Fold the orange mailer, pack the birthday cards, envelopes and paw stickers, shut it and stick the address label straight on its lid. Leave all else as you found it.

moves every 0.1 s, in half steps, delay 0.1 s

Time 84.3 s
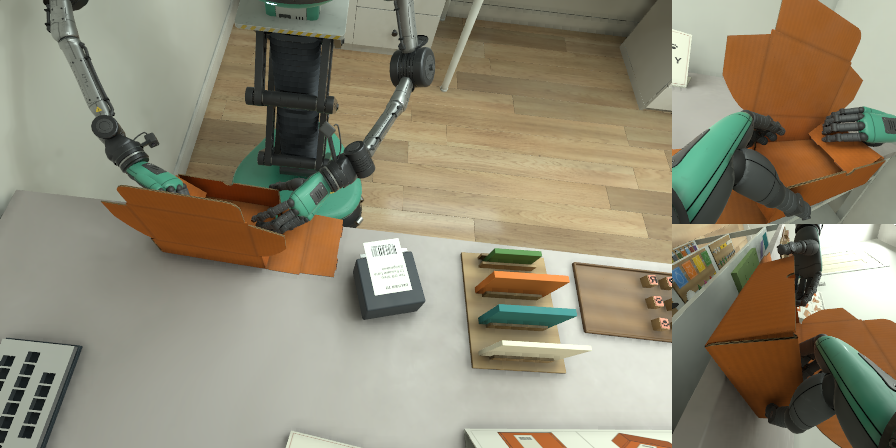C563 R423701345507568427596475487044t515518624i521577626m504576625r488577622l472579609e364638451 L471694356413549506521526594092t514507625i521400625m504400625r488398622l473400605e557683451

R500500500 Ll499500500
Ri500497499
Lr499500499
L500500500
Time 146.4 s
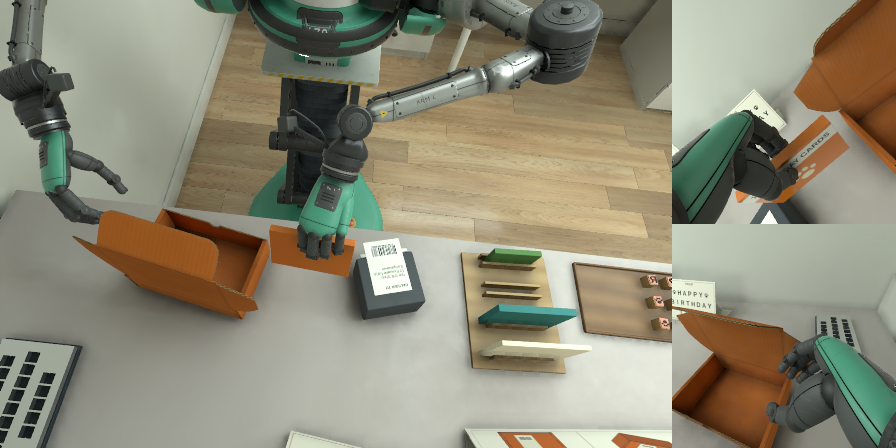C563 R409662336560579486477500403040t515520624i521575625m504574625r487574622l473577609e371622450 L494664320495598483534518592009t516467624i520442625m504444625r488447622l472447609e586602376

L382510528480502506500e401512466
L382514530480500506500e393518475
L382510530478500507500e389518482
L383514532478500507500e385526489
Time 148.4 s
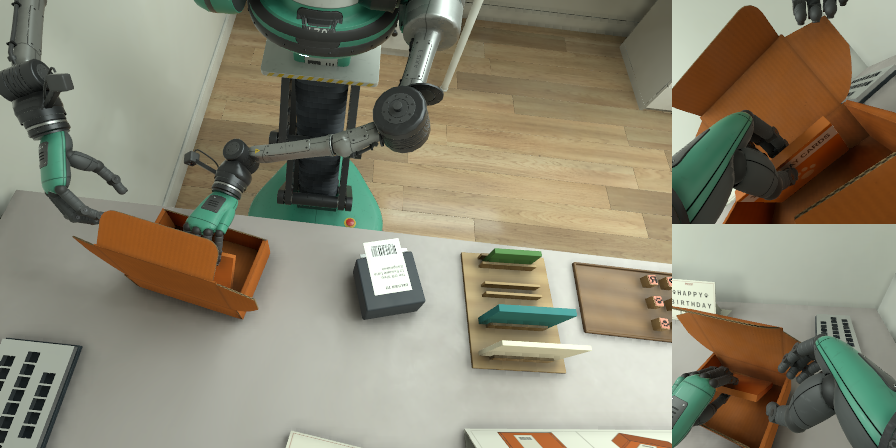C563 R409662336560579486477500403040t515520624i521575625m504574625r487574622l473577609e371622450 L440693323482575436529566569009t515468624i520443625m504444626r487447621l472447609e537644372

L502502500500500502500
hold
hold
hold
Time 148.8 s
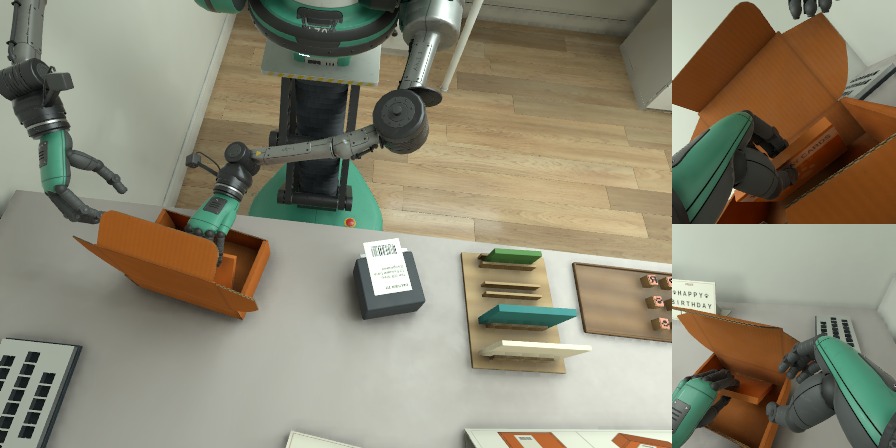C563 R409662336560579486477500403040t515520624i521575625m504574625r487574622l473577609e371622450 L440694324481574436529567569009t515468624i520443625m504444626r487447621l472447609e537645373

Lt499489497i500506499m500503499r501502499
Lt500496499i500502500m500501500r500501500
Lt500501500i500499500m500499500r500499500l500499500
Lt500501500m500498500l500498500
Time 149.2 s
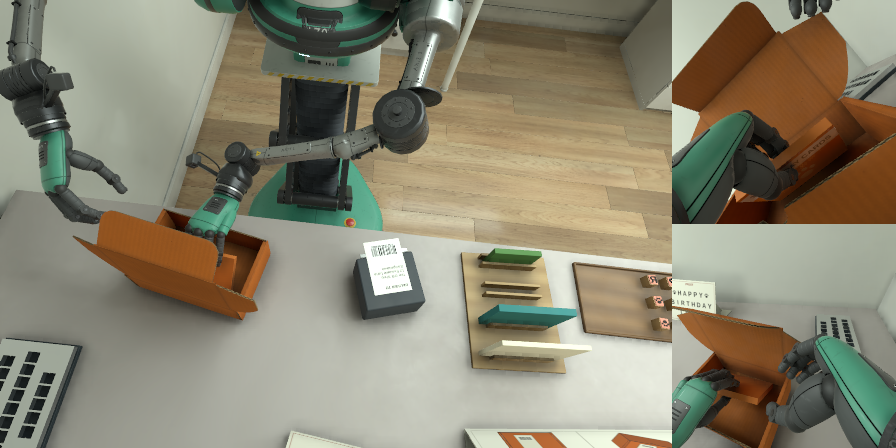C563 R409662336560579486477500403040t515520624i521575625m504574625r487574622l473577609e371622450 L440694324481574436529567569011t515469625i521442626m504444626r487447622l472447609e537645373

Lt500501500i500498500m500498500r500498500l500497500
Lt500502500i500497500m500497500r500497500l500497500
Lt500505500i500494500m500493500r500492500l500494500
Lt500511499i500489499m500487499r500487500l500485500
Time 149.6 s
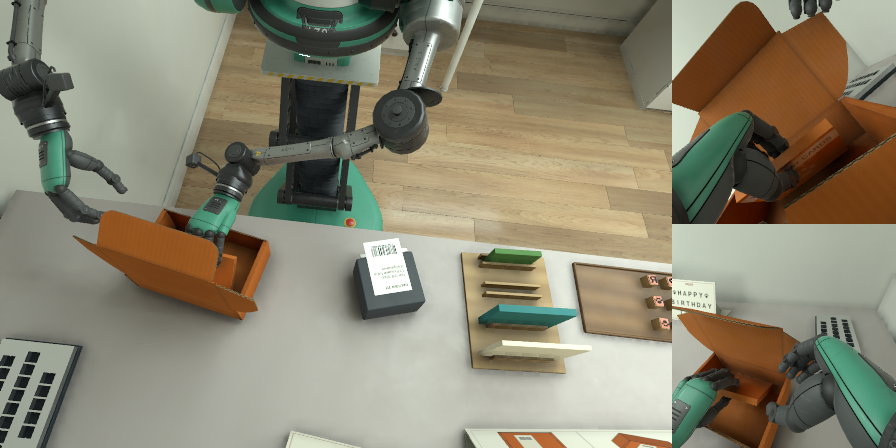C563 R409662336560579486477500403040t515520624i521575625m504574625r487574622l473577609e371622450 L440694324481574436529567569016t515471625i521440626m504441626r487444621l472444609e537645373

Lt500512499i500489500m500487500r501489500l500486500
Lt500510499m500492500r500489500l500490500
Ll501493500
Lr500496500
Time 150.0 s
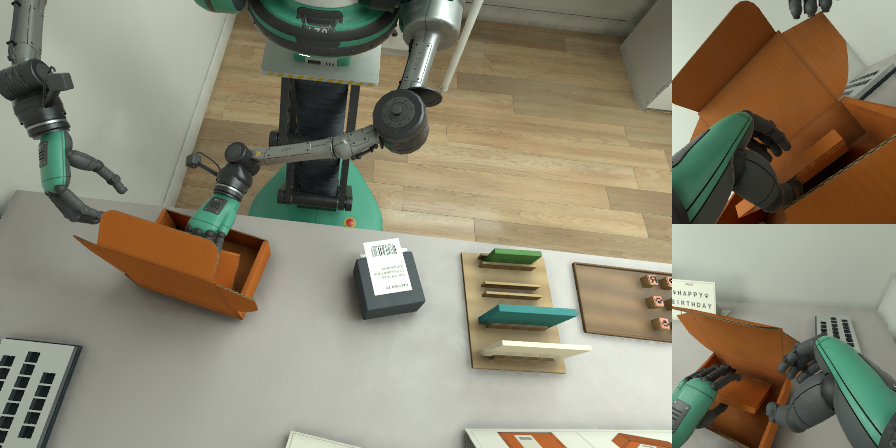C563 R409662336560579486477500403040t515520624i521575625m504574625r487574622l473577609e371622450 L440694323481574436529567569041t515484624i521429626m504428626r487431621l472430609e537645373

L500500500502500499500t500499500
L500504500517498496500t500498500e505512503
L500508500532494493500t500497500e508526510
L500512498541492493500t499496500e505534514
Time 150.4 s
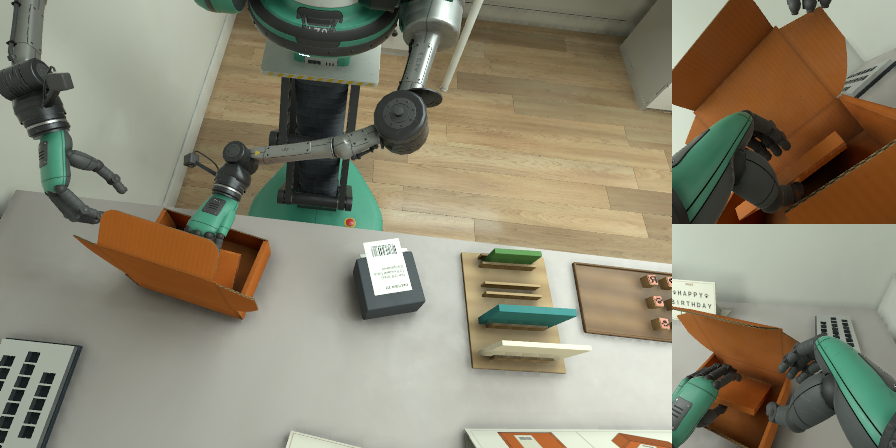C563 R409662336560579486477500403040t515520624i521575625m504574625r487574622l473577609e371622450 L440695324483579441529561574043t515485624i521428626m504428626r487427621l473425609e538646373

L501512496543492494500t499496500e495522511
L500514498543494492500
L500512500543494492500t500497501
L504514519548496489500
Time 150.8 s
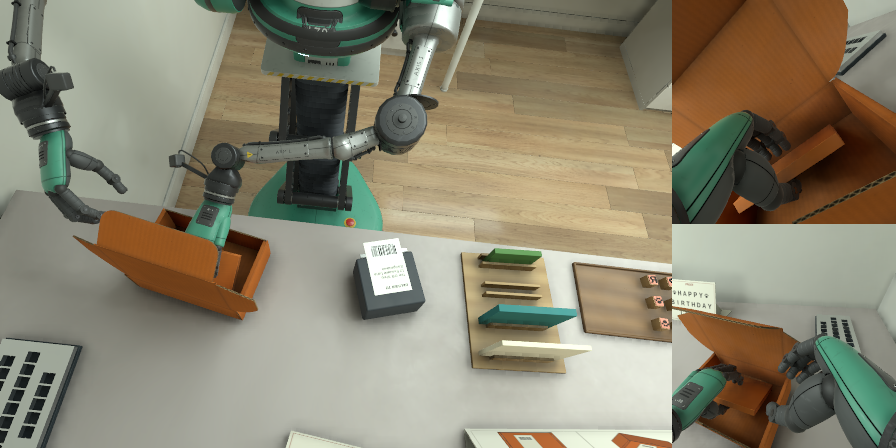C563 R409662336560579486477500403040t515520624i521575625m504574625r487574622l473577609e371621450 L440699324491594467528535590039t514482624i521428626m504428626r487427621l473425609e537650375

L508506535548498487500
L507472530535500490500e495464486
L506440516520500494500t501495499i501502499e501448478
L512422503t501494499i501503499m500502499r500501500l500501500e513458480
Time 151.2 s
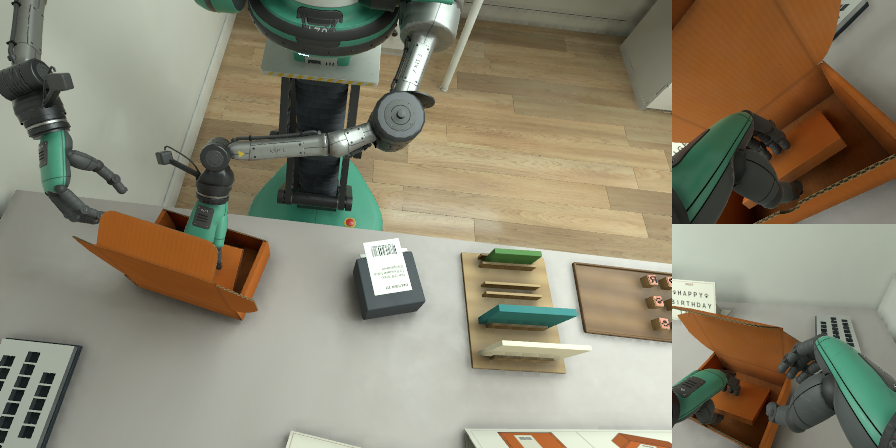C563 R409662336560579486477500403040t515520624i521575625m504574625r487574622l473577609e371621450 L442697330498600493528507596041t515482625i521427626m504426626r487427621l473425609e535647375

L523424499504502499500t500497500i501500500m500501500r500499500l500499500e524476485
L544430496504504499500t500499500i500499500
L565438495504506499500t500501500r500499500l500499500
L586446494504506499500
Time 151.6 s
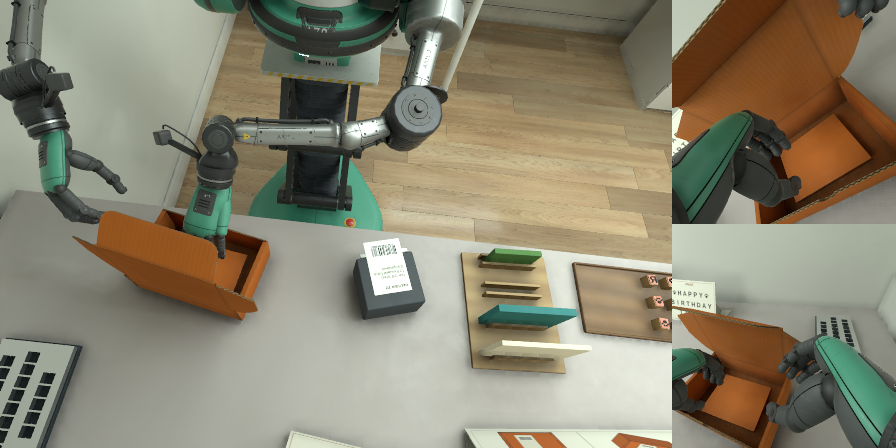C563 R409662336560579486477500403040t515520624i521575625m504574625r487574622l473577609e371622450 L446683330499600497529504596036t515478625i522428625m504427626r487427621l473425609e540641371

L596450492504508499500
L601456489
L604462486502504499500e596486502
L608472478502502499500e595486508
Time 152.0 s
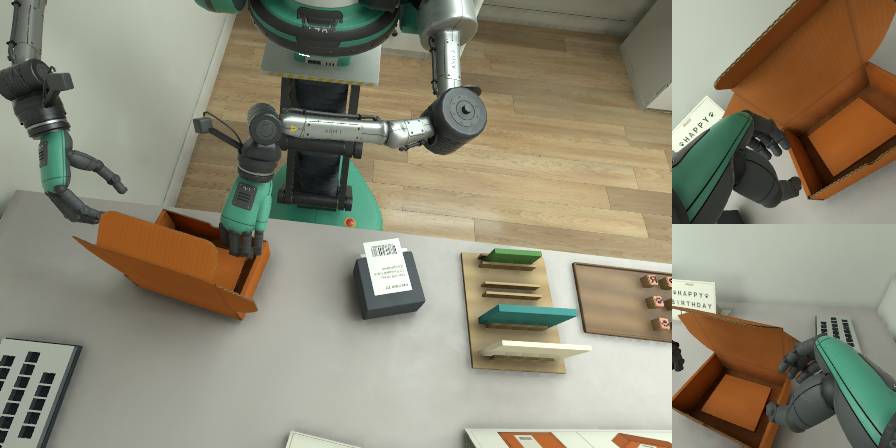C563 R409662336560579486477500403040t515520624i521575625m504574625r487574622l473577609e371622450 L465673328499600499533502594037t515479624i521427625m504428626r487426621l473425609e558639369

L612480469502500499500e593488516
L614488463502498499500e589494523
L614492459502496499500e586496529
L616494460500494500500e581494532
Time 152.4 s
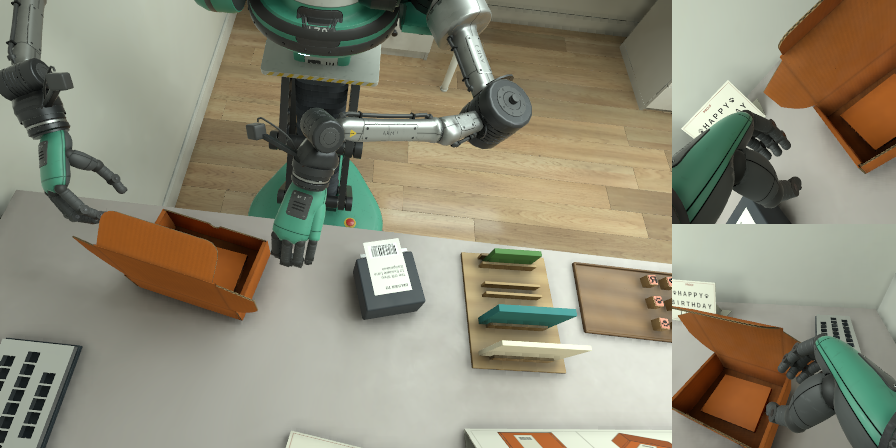C563 R409662336560579486477500403040t515520624i521575625m504574625r487574622l473577609e371621450 L490668322500600500533500594037t515479624i521427625m504428626r487426621l473425609e577636372

L617492458500494500500e576492535
L614492459500494500500e569490537
L614494459500494500500e561490537
L614494459500494500500e559490539
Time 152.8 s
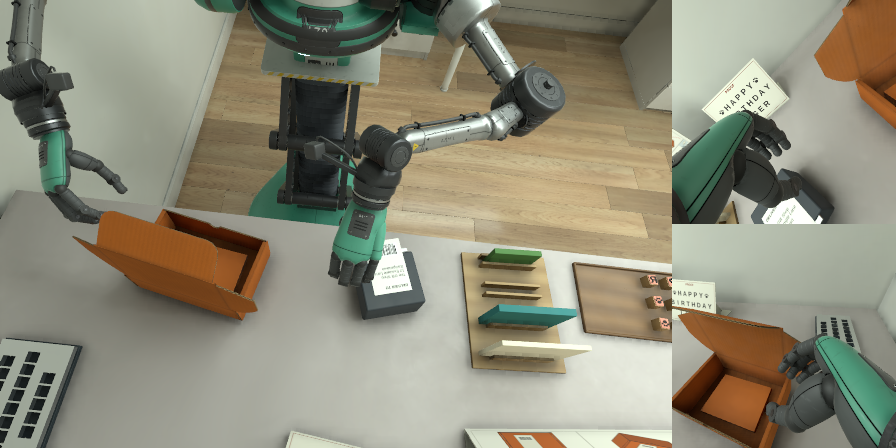C563 R409662336560579486477500403040t515520624i521575625m504574625r487574622l473577609e371621450 L514667313499600500530500596037t515479624i521427625m504428626r487426621l473425609e593635379

L617494458500494498500e549488534
L615494457500494498500
L615492457500494500500
L614492459500494500500
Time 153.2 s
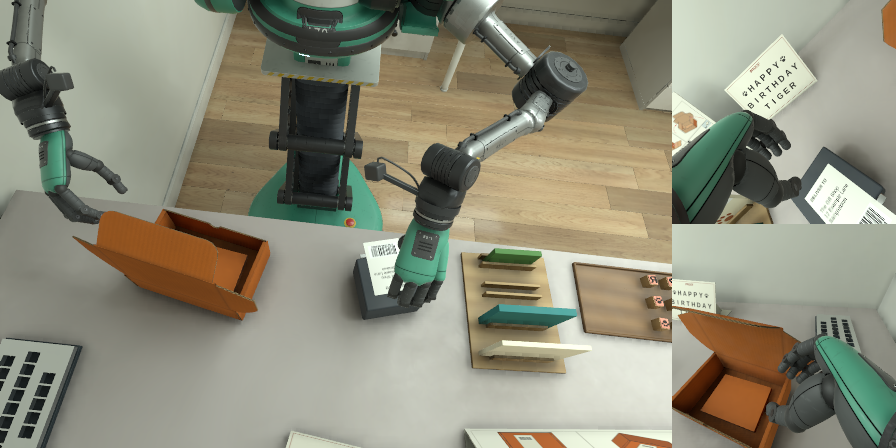C563 R409662336560579486477500403040t515520624i521575625m504574625r487574622l473577609e371622450 L534666305500600500526500597037t515479624i521427625m504428626r487426621l473425609e603633386

L614492459500494500500
L614492459500494500500
L614494459500494500500
L614494459500494500500e512486511
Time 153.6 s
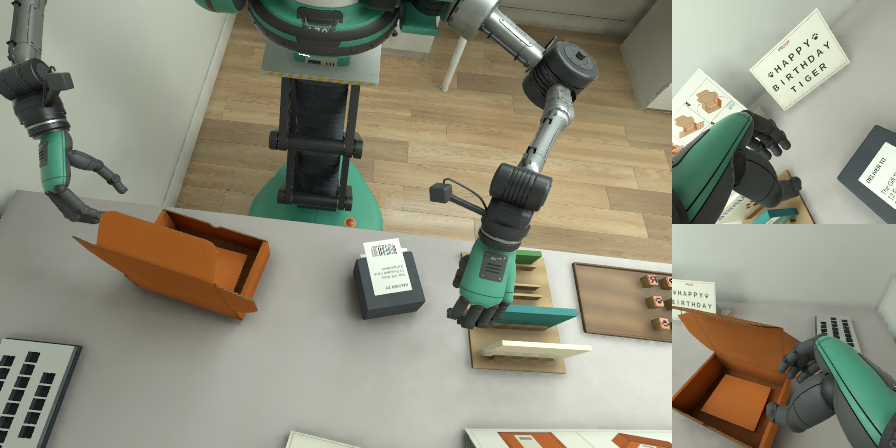C563 R409662336560579486477500403040t515520624i521575625m504574625r487574622l473577609e371622450 L561665296500600500521500598037t515479624i521427625m504428626r487426621l473425609e608631391

L614492459500494500500
L614490459498494500500
L612494461498494500500
L603502463
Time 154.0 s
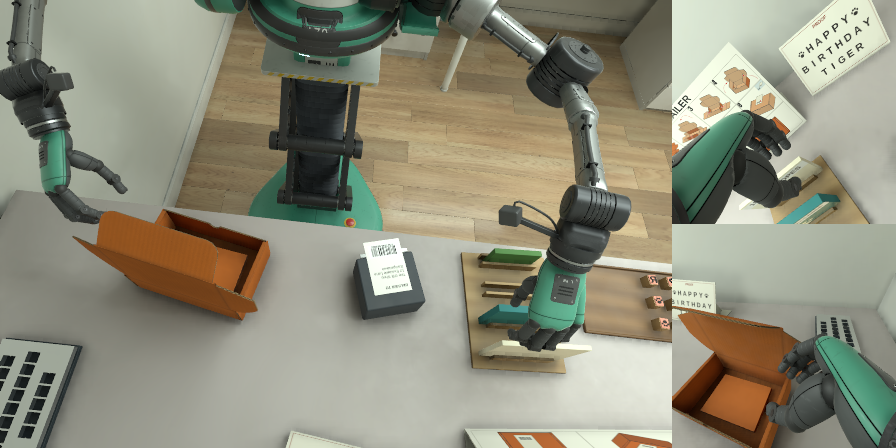C563 R409662336560579486477500403040t515520624i521575625m504574625r487574622l473577609e371622450 L584664287500600500518500598037t515479624i521427625m504428626r487426621l473425609e609629392

L588514467500496500500
L563534476500496500500
L539546485
L518538494
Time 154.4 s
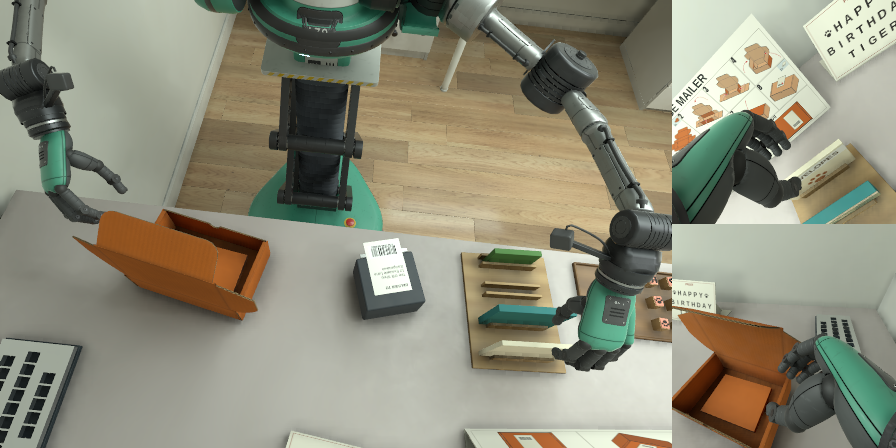C563 R409662336560579486477500403040t515520624i521575625m504574625r487574622l473577609e371622450 L601668281499600500515500599037t515479624i521427625m504428626r487426621l473425609e606629388

hold
hold
hold
hold
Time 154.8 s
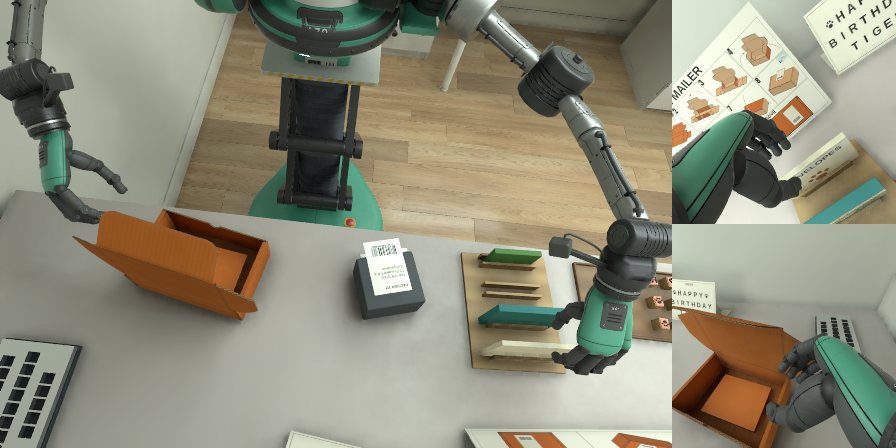C563 R409662336560579486477500403040t515520624i521575625m504574625r487574622l473577609e371622450 L602671280500600500515500599037t515479624i521427625m504428626r487426621l473425609e605631388

L500528498t500497500i500502500m500504499r500503500l500502500
L500558498t500495500i500504500m500506499r500505500l500504500
L500576498t500495500r500505500l500504500
L502568499t500496500i500504500m500505500r500505500l500505500
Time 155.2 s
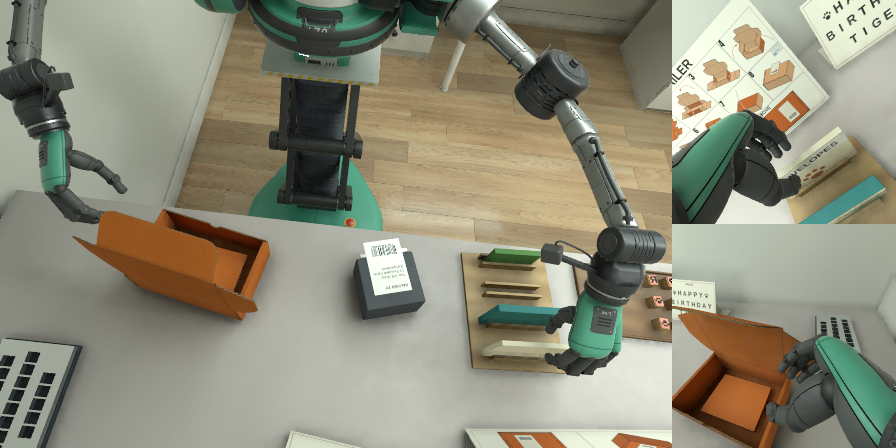C563 R409662336560579486477500403040t515520624i521575625m504574625r487574622l473577609e371622450 L602677280500600500515500599032t515477624i521429625m504431625r487429621l473427609e605633388

L500542498t500496500i500504500m500504500r500505500l500505500
Lt500496500i500504500m500504500r500505500l500505500
L500500500t500496500i500504500m500504500r500505500l500505500
Lt500496500i500504500m500504500r500505500l500505500
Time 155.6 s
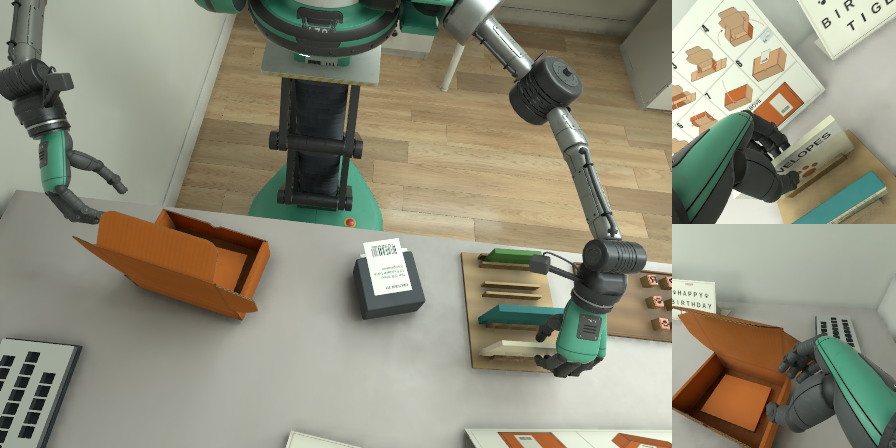C563 R409662336560579486477500403040t515520624i521575625m504574625r487574622l473577609e371622450 L602686280500600500515500599020t515471624i521435625m504437625r487436621l473433609e603636388

Lt500496500i500504500m500504500r500505500l500505500
Lt500496500i500504500m500504500r500505500l500505500
Lt499496500i500504500m500504500r500505500l500505500
Lt499496500i500504500m500504500r500505500l500505500
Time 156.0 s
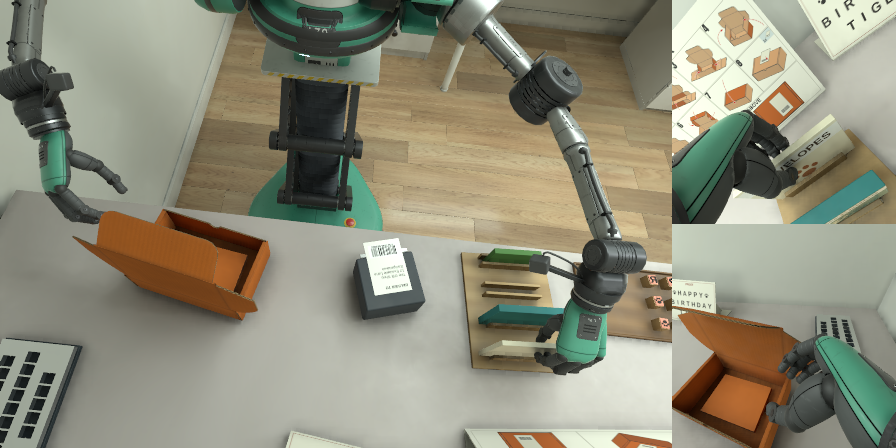C563 R409662336560579486477500403040t515520624i521575625m504574625r487574622l473577609e371622450 L602686280500600500515500599010t516466624i521440625m504442625r487442622l472440609e603636388

Lt500495500i500505500m500504500r500505500l500505500
Lt500500499i500505500m500499500r500504500l500505500
Lt500497499i500501500m500501500
Lt501491497i499502499m500502499
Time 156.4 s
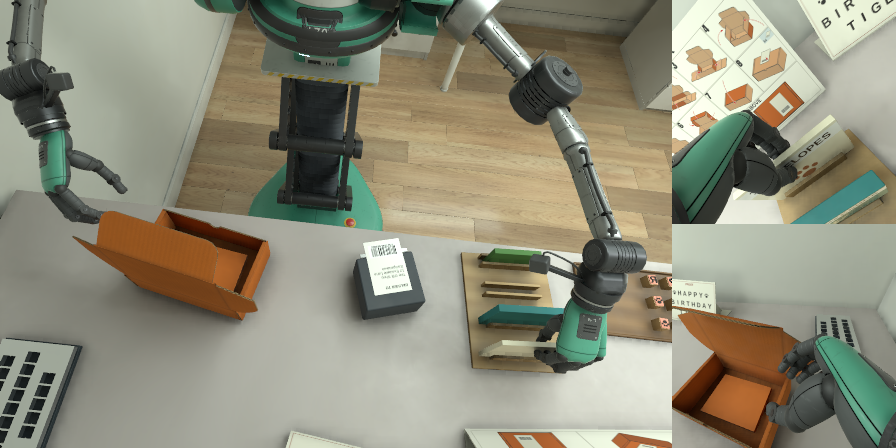C563 R409662336560579486477500403040t515520624i521575625m504574625r487574622l473577609e371622450 L602686280500600500515500599007t515465625i521443626m504444626r487447622l472445609e603636388

Lt501485496i499504498m500504499
Lt501483494i499506497m500504498r500503499
L500494500t501485495
L500474500t501485495i500507497m500505498r501504498
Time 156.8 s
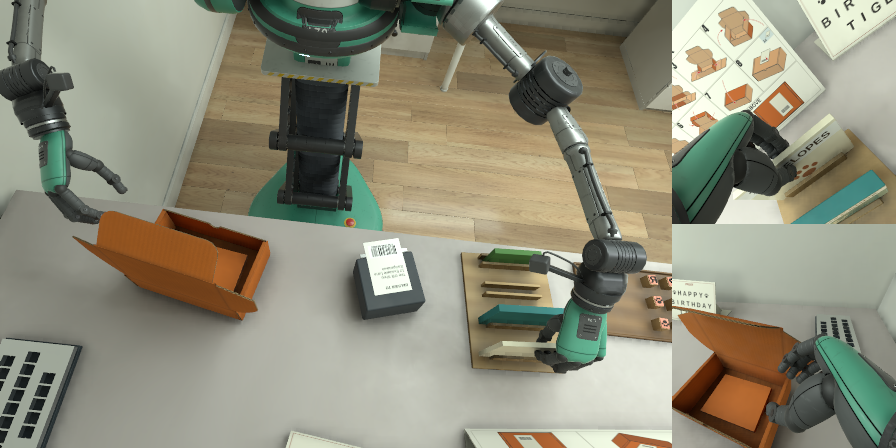C563 R409662336560579486477500403040t515520624i521575625m504574625r487574622l473577609e371622450 L602686280500600500515500599004t515463624i521443625m504445625r487447622l472447609e603636388

L500450500e508476502
L500428502i500507498
L497416503
L486418505
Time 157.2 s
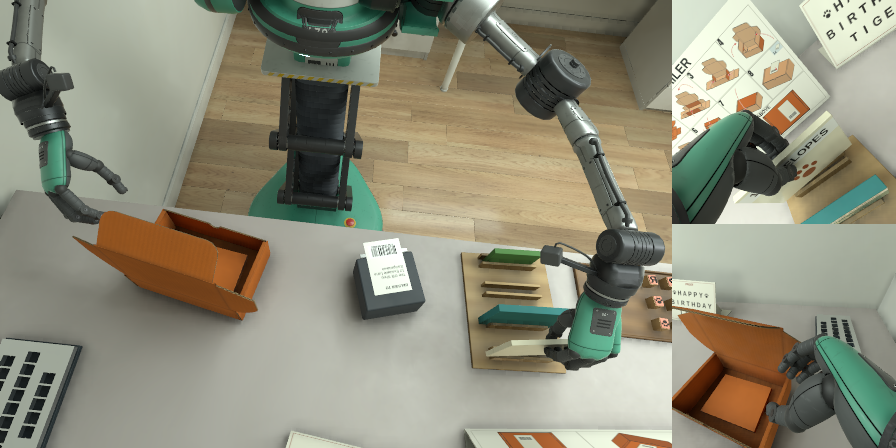C563 R409662336560579486477500403040t515520624i521575625m504574625r487574622l473577609e371622450 L603678280500600500515500599004t515463624i521443625m503445625r487448622l472447609e605633388

L473430510498500500500i499509497m501504498r500501500
L446452518498502500500
L422470527498506501500
L399486536496506501500
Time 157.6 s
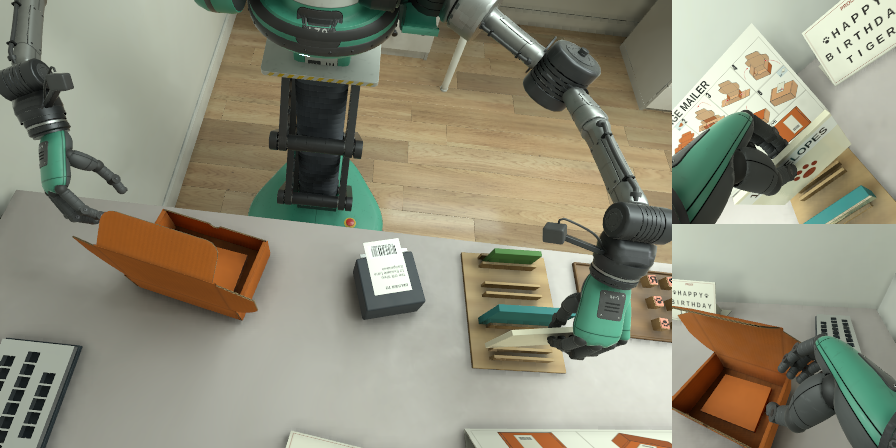C563 R409662336560579486477500403040t515520624i521575625m504574625r487574622l473577609e371622450 L597664282500600499515501599004t516463624i520442625m504445625r487448622l472447609e607629389

L386496541496506501500e519502523
L379502543496508501500
L379502543496508501500t499486495r500502499
L379502543496508501500
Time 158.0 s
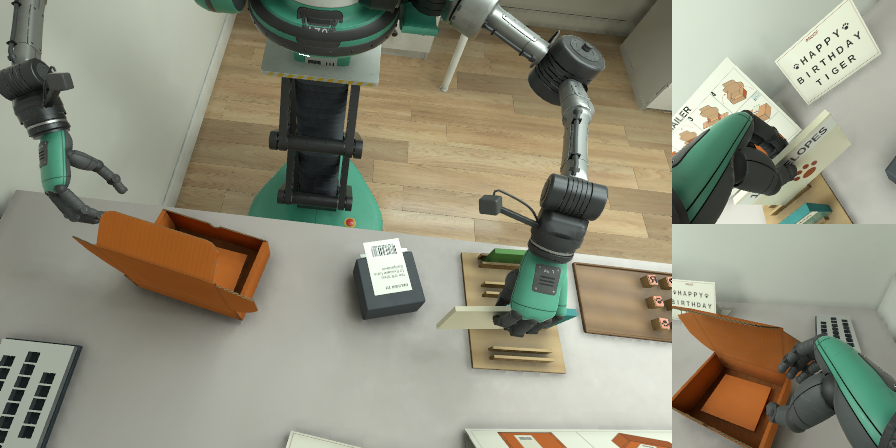C563 R409662336560579486477500403040t515520624i521575625m504574625r487574622l473577609e371622450 L575662290500600495520505598004t516463624i520442625m504445625r487448622l472447609e611630394

L379502541496506501500
L379502541496506501500
L377502543495508503500
L379500543495508503500e473506473
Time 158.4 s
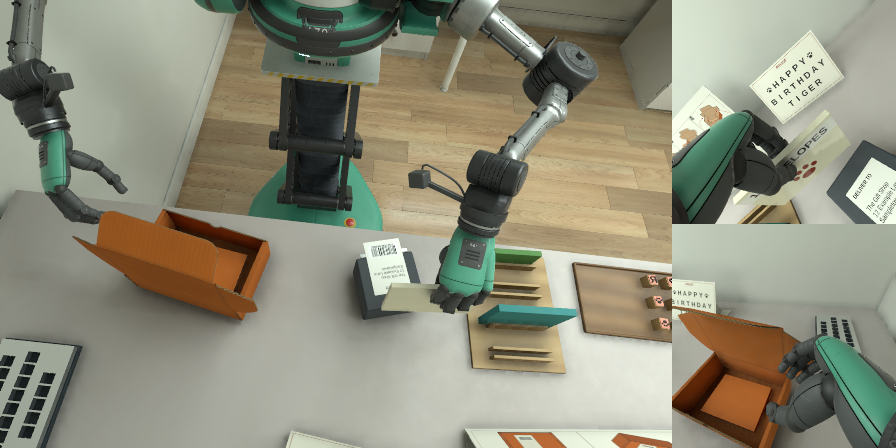C563 R409662336560579486477500403040t515520624i521575625m504574625r487574622l473577609e371622450 L547663299499600491525509597004t516463624i520442625m504445625r487449622l472447609e609632392

L379500541496508501500
L379500541494508501500
L379502543496508501500
L379502543496506501500
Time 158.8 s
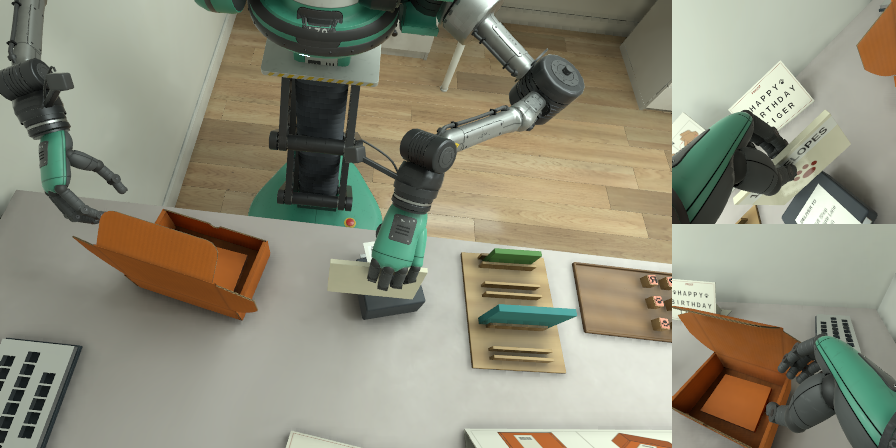C563 R409662336560579486477500403040t515520624i521575625m504574625r487574622l473577609e371622450 L522663308497599488530513595004t516463624i520442625m504445625r487449622l472447609e602634386

L379500541494506501500e436510458
L379500541491506502500t498486495i500509497r501502499e431508461
L382502540491506502500e426510464
L380506537489504504500e420514467
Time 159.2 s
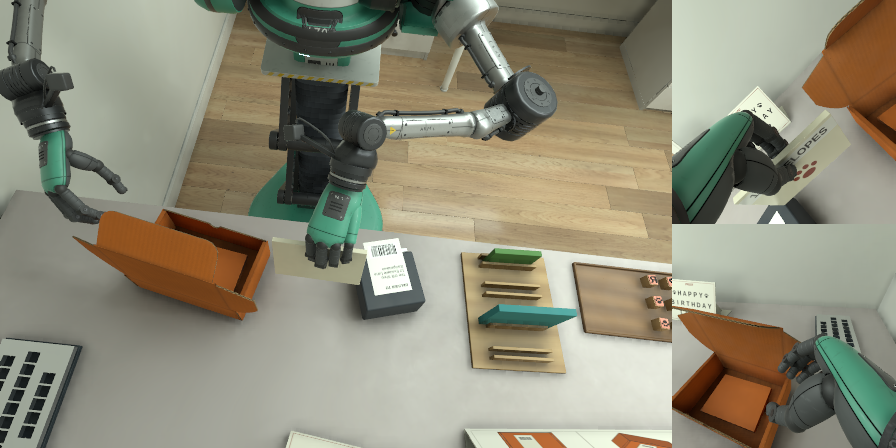C563 R409662336560579486477500403040t515520624i521575625m504574625r487574622l473577609e371622450 L497663317495598483534517593004t515463624i521443625m504445625r487448622l472447609e589637377

L381508533485502505500e414516471
L382508531480502506500e411516477
L382508531478502505500e408516482
L383510532478500507500e404512488
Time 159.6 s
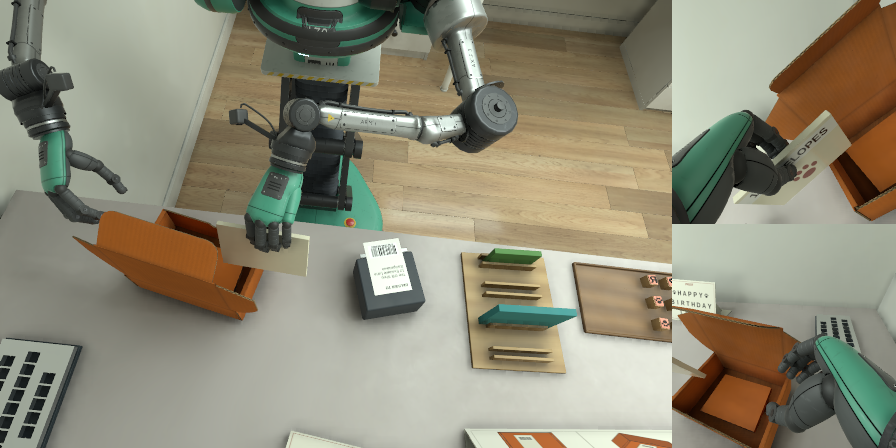C563 R409662336560579486477500403040t515520624i521575625m504574625r487574622l473577609e371621450 L475664322493596474535527590004t515463624i521443625m504445625r488448622l472447609e572640371

L383508532478500507500
L383508532478500507500
L390510529480500506500
L427506520486500505500
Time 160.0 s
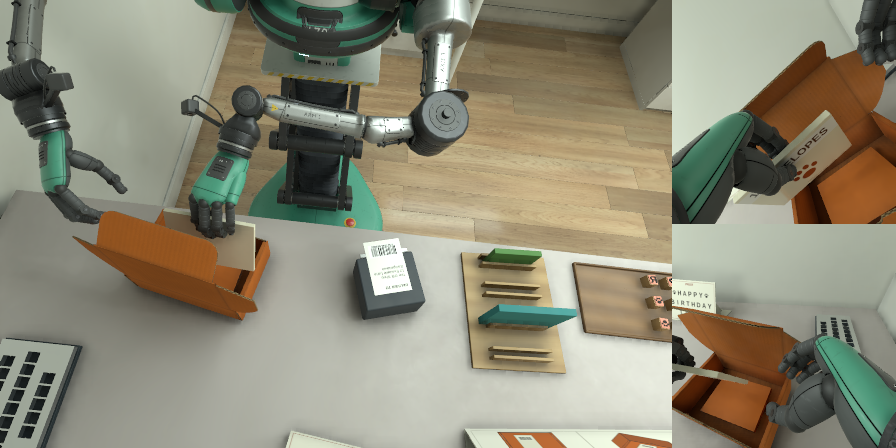C563 R409662336560579486477500403040t515520624i521575625m504574625r487574622l473577609e371621450 L448666329488590459533543584004t515463624i521443625m504445625r488448622l472447609e551642370

hold
hold
hold
hold
